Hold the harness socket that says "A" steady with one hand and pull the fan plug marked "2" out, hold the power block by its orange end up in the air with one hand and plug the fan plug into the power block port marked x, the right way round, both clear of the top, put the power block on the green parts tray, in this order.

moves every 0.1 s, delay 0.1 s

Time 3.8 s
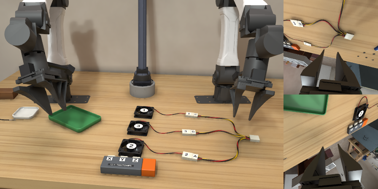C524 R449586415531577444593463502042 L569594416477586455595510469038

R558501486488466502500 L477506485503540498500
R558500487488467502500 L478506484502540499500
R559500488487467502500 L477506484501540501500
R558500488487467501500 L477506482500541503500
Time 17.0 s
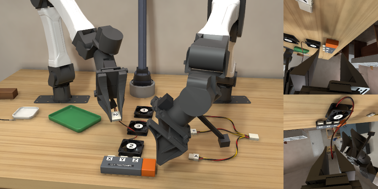C524 R490583408530533410595498531023 L511600386432573506487496401066

L495510500
L489519501
L485525502500499500500
L484526503
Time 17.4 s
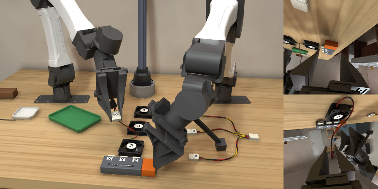C524 R490583408530533410595498531023 L508603385432573506487496401066

L488521502
L492516501500500500500
L496510501
hold
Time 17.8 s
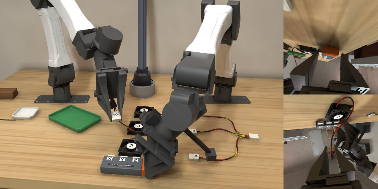C524 R490583408530533410595498531023 L504610386431572505488495401066

hold
hold
L500505502501500499460
L500505502501500499460
L500505502501500499460
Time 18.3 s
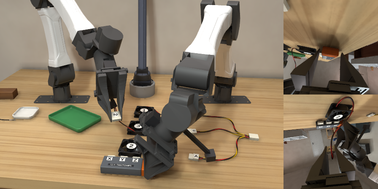C524 R490583408530533410595498531023 L504610386431572505488495401053

L499505502501500499460
L499504502501500499490
L500504502500500499490
L500505502500500499490
hold
L500505502501500499500
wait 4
L500494501
L501483502501499499500
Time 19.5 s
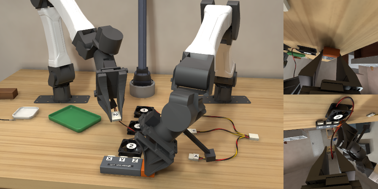C524 R490583408530533410595498531023 L504610386431572505488494401043

L502470508505496501500
L504459514509491503500
L506457520515486504500
L509461521518482505500
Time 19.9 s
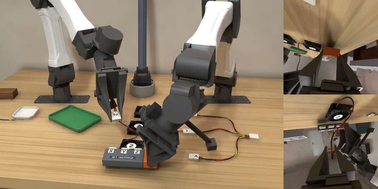C524 R490583408530533410595498531023 L506603389432573507494503400043

L510471521519482505500
L509479519517485504500
L506485515512490503500
L503489510507494503500
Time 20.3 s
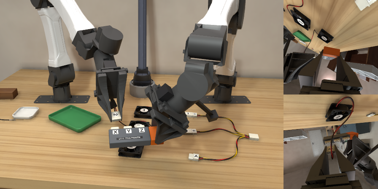C524 R490583408530533410595498531023 L509593397427568508515527405043

L500491506
L499492502501499503500
L498493500
hold
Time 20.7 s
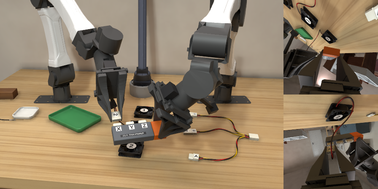C524 R490583408530533410595498531023 L511592400427567509520534408043

hold
R500501498499502499500
R501503495498504498500
R501505494498505499500
R500506495498504499500
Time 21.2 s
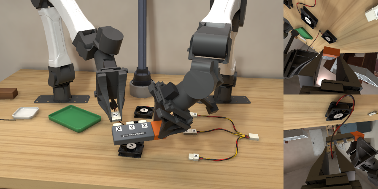C524 R490583407528531409596497529023 L511592400427567509520534408043

R500504494 L497492502500501503500
R502501494499501499500 L496491504
R502500496 L497491502500501503500
hold
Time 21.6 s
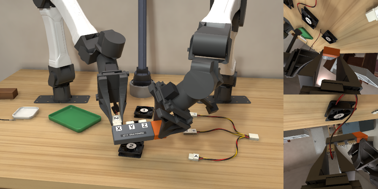C524 R490584405525529408597497526023 L510592400427567509520534408043

hold
R500500492 L490484519506504507500
R499500487499501499500 L484477535511508511500
R498500484 L480472548516510514500
R496499482498502498500 L476466561521513517500
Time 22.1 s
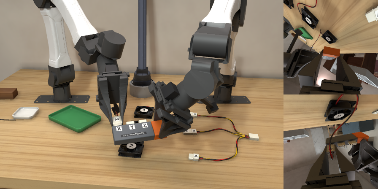C524 R490584404526529408596497526023 L510592401427567510520535409043

R495498480497504497500 L472459573525515520500
R493496478497505496500 L468453583529517523500
R493495477497504498500 L466447591533518525500
R492492477496503500500 L463441596535519526500
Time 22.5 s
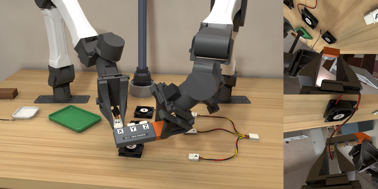C524 R490586402528529409596496528023 L510592402426567511520537409044

R492490478496506498500 L463440597535519527500
R492490479496509495500
R492491480495509495500 L464441597
R492492482493507498500 L465443593533520525500
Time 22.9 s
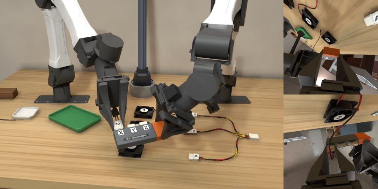C524 R490586401529531409596496529023 L510592402425566511520538410044

R493492486494506499500 L469452577527517522500
R495493491496506499500 L474463558519514517500
R497496497498505500500 L481474537511510512500
R498498502499505501500 L489484515503506507500
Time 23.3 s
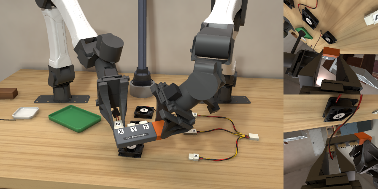C524 R491586401529529409596496529023 L511592401426567510521537409044

R499499506500504502500 L498491494496500502500
R499499509501503502500 L507497477492496498500
R498500508 L509498474491495497500
L506497478492496498500
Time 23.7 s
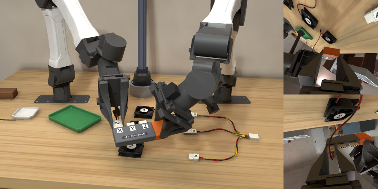C524 R491585403525529408597497525023 L512593400427568508521534408044

R499502503 L502496489496498500500
R499502501501499501500 L497493498499500502500
R499502501 L497494499500500502500
L498494499
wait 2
R500501501501499501510
R500502501501499501508
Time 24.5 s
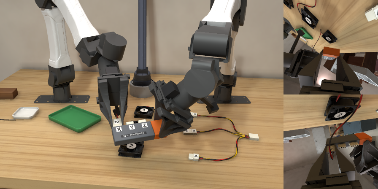C524 R490585402524529407597497524033 L511592400426567509520533408044

hold
hold
R499498505
R498494512
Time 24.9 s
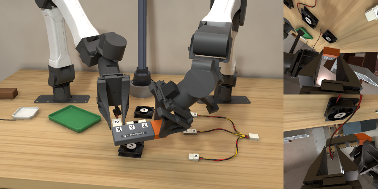C524 R490585403524529407597497524031 L511592400426567509520533408044

R493490521501499501500 L494494497498501502500
R487489531503497502500 L486494493495502502500
R477492533506493504500 L476497488492503501500
R468499530511488506500 L462501487488506500500
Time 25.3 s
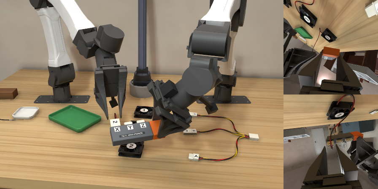C524 R487581411526532409596498527031 L509592398427567507519530407044

R463507527514483508500 L453504487486508499500
R460510525516482508500 L449505488484508499500
R463510523515484508500 L450505487484508499500
R470509519512487506500 L452505487484508500500
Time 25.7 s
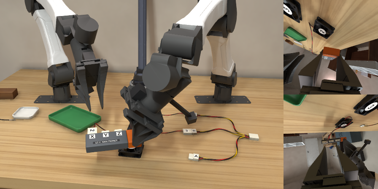C524 R473582420540549423589500546031 L493595394430571501511513401044

R480504512508492504500 L458507487486507501500
R490499506 L468510490489505502500
R496496501500499500500 L479508493492503502500
L488502496
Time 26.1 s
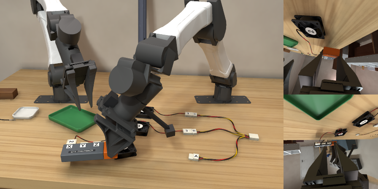C524 R466585425544559432584500554031 L480600390431572496504498400044

R500497499
hold
hold
L488501499499502502500
L480506499500503502500
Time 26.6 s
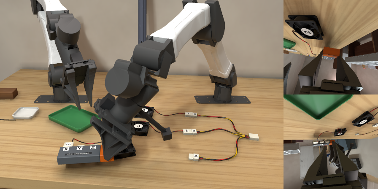C524 R466584425544559432584500554031 L479601390430572495504496400044

L475511498500504502500
L476513499500504502500
L484513499
L492511498
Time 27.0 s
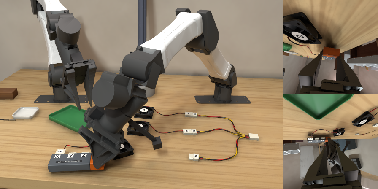C524 R466584425544559432584500554031 L472607389431572498500497400044

L496507497499501502500
L496507501500501500500
L497507502
hold
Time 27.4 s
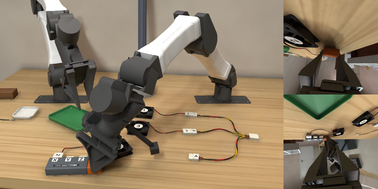C524 R466584425544559432584500554031 L471609389430571498499496400044

hold
hold
L500507502501500500516
hold
hold
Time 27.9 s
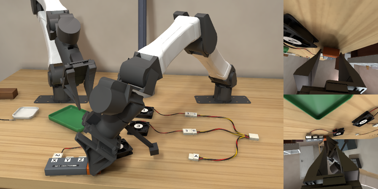C524 R466584425544559432584500554031 L471609388429571497500496400059

hold
R500498499500500500535 L503499502
L507490501
L513478503500500499500
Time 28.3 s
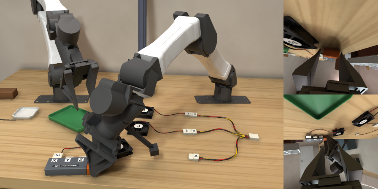C524 R466584425544559432584500554054 L471609388429571497500496400060

L521466503499498500500
R501499497503502498500 L529461506498494502500
R501501492509506495500 L538468512498489504500
R502503486516512490500 L545478517499484504500
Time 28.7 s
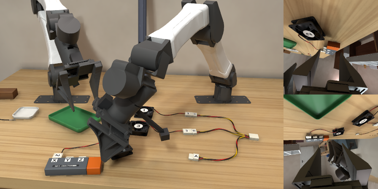C524 R466584424544560433585497553066 L479599390430571494504496400060

R504505480523517486500 L548486520499482504500
R505507477527521484500 L548489520500482503500
R505508475529523483500 L548490520500482503500
R504509475531525484500 L545489519500483503500
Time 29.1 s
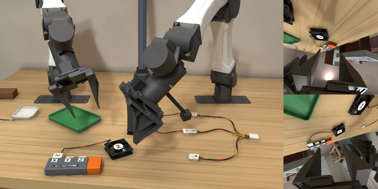C524 R468586416542570443591469528066 L497593398429567477527496404060

R504509475531527485500 L539490517499485503500
R504509476530528486500 L530491513499489503500
R503509477529528487500 L521495508499492502500
R503509478529528487500 L513497504
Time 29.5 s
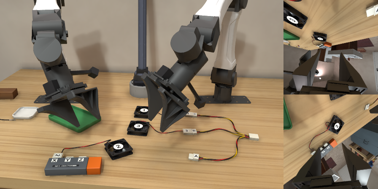C524 R470590406540581458584449482066 L510589404432564465543496410060

R504508477530529487500 L507499502500497501500
R504508478530529488500
R504507477529529490500
R504508477529530490500
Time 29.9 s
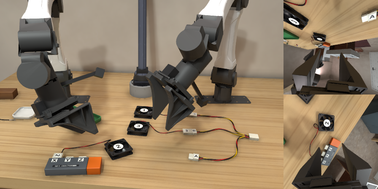C524 R472593397541588477556455430066 L513589405433564463546497411060

R505508477528531491500
R504508479527529492500
R504507481524525494500
R503505485519519495500
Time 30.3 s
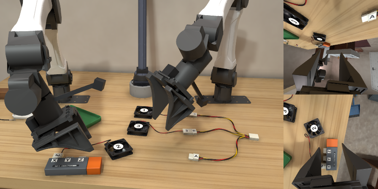C524 R473595389544589490525477406066 L513589405433564463546497411060

R502504490513514497500
R501503494508508498500
R500502497504504499500
hold
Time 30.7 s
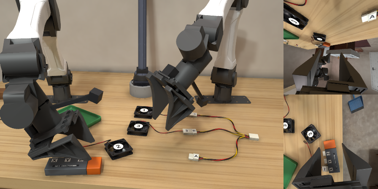C524 R474597386546589496509491401066 L513589405433564463546497411060

hold
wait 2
R502512501
R505523503502500499500
R505532505
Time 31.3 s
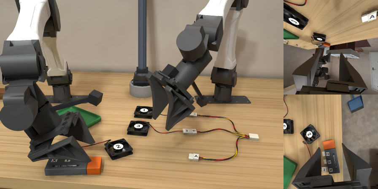C524 R475599385546589496508491401066 L513589405433564463546497411060

R507532506502500499500
R507525506
R505517505
R503509503501500499500
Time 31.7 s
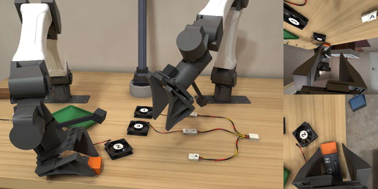C524 R477609387547588497508492401066 L513589405433564463546497411060

hold
hold
R501503502501500500460
R501503502501500500460
